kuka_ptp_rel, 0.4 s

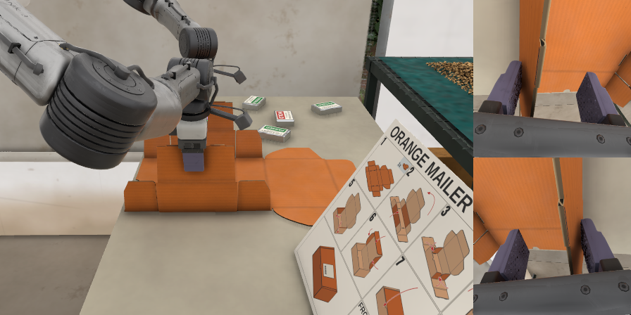R joints 54 36 -87 109 59 -71 81, 417 -90 128, 2 21 -98, -11 -97 -21, 62. L joints 59 37 -90 104 66 -68 62, 439 112 128, -2 -21 -98, -11 -97 21, 66. Torso joints 486. Base. Camera 390 -912 539, 12 88 -46, 99 -13 1

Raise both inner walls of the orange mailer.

R: PTP_REL {A1 0.85, A2 7.40, A3 -0.78, A4 3.59, A5 1.80, A6 1.65, A7 -3.06}
R: GRIP(62.0)
L: PTP_REL {A1 0.55, A2 6.33, A3 0.59, A4 1.04, A5 2.60, A6 0.91, A7 -5.54}
L: GRIP(65.4)
